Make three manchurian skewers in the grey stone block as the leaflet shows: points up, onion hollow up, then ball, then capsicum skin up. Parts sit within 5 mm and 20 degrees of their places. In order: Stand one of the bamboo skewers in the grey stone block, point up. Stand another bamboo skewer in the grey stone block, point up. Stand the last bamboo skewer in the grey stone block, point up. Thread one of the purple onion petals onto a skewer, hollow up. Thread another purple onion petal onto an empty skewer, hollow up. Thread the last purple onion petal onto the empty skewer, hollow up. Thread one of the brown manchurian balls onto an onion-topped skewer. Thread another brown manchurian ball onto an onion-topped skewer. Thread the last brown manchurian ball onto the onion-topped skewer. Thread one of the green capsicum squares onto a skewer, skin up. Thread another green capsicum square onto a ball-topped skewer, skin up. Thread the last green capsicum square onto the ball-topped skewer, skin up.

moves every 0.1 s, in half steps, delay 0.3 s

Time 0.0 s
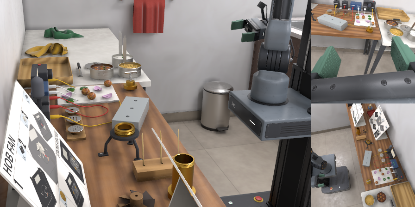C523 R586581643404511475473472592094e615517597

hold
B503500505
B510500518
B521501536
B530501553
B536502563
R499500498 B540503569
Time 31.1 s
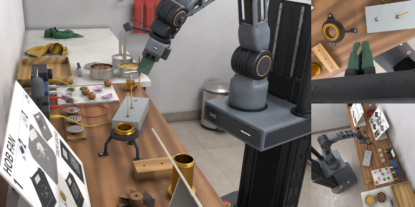C523 R492592530461592504509500600002e578518574

R488502619503520511500
R488512608501520510500
R489528592503518507500
R493550557502510501500
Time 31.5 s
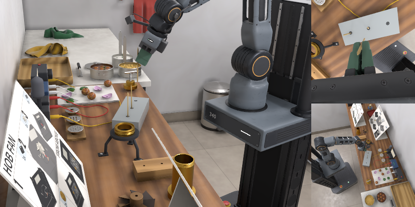C523 R490592556459590510523499597002e585517580

R496566521502500497500
R499574502500496493500
R499572497499496495500
R501566498498498496500
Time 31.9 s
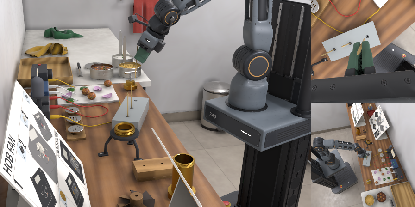C523 R488597574456589516534500594002e586517581

R501558498498498496500
R500534500
R500512500
hold
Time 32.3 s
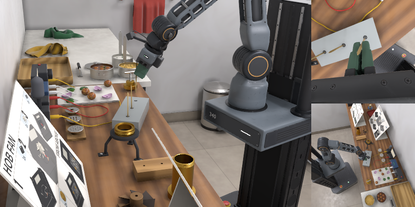C523 R488612574459590514532499595002e577518579

hold
R498504499499500502500
R500506500501500503500
R500508500
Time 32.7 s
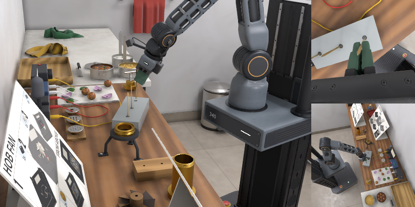C523 R489617574460591513531500595002e574519579

R500508500
R500512500
R500516500
R500524500
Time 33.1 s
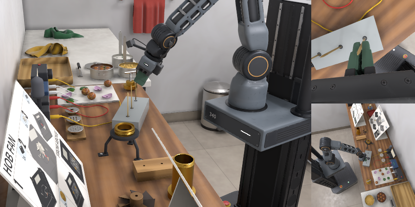C523 R488618574459590514531500595002e574519579

R500532500
R500536500
R500532500
R500518500
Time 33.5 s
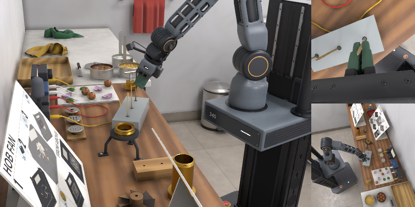C523 R488621574459590514531500595002e571519578

R500506500
hold
hold
R501506498498500499540
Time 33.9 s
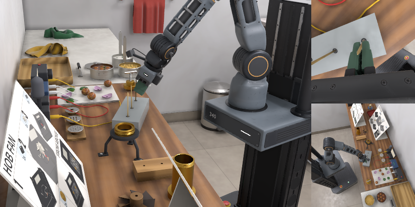C523 R488626574459590514531500595002e567521578

R501506498498500499540
R500506500499500497540
R500506500499498497540
R500506500498498499540
R500500500500500500540
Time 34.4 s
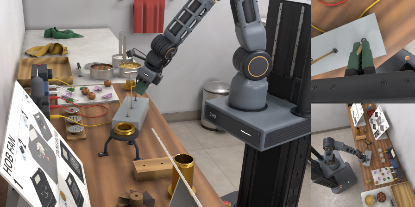C523 R488626574458590514532500595002e567521578

R501498498500500500540
R501500498500500500533
R500500500
hold
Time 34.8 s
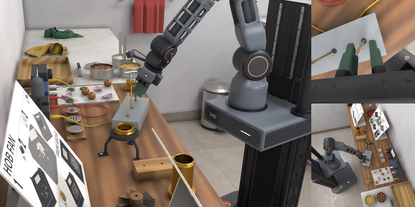C523 R488627574459590514531500595028e567521578

hold
hold
R505488499
R516466496
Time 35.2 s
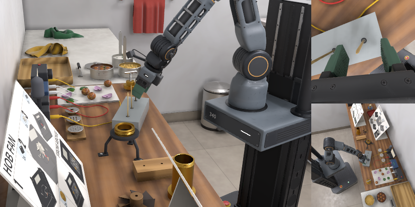C523 R488627574459590514531500595061e567521578

R522438495500502500500
R515416498501506503500
R486416508501510505500
R446438523503514507500
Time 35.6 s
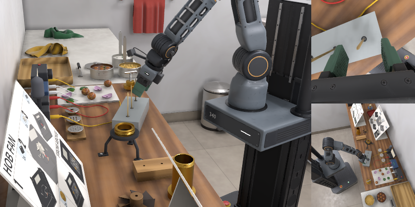C523 R490624573459590514531500595061e570520578

R413466536503518507500
R400488542505518508500
R397498542504518509500
R394502543505518510500
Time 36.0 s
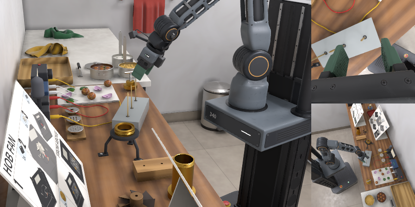C523 R487609575457589517537500593061e578518580

R394502543505518510500
R397502542507518511500
R400504542507518511500
R401512540507516511500
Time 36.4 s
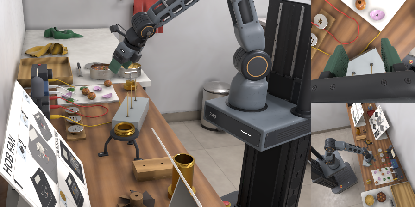C523 R466607584455586525549500587061e562522579

R404520538505516510500
R410530536506516509500
R415538535506514509500
R423546530506512509500
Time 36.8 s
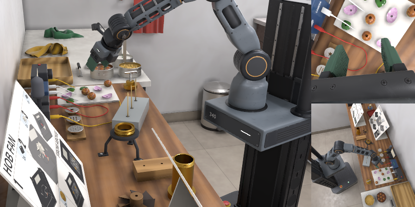C523 R445608592453581535559500581061e545531579

R431552528505512508500
R438558525506510506500
R447558522506508506500
R459552517504508505500
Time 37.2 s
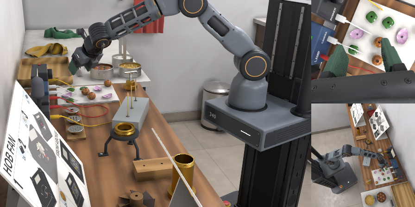C523 R427616599453577543567500574061e529545580

R473536509
R486518503501502503500
R497504501
hold
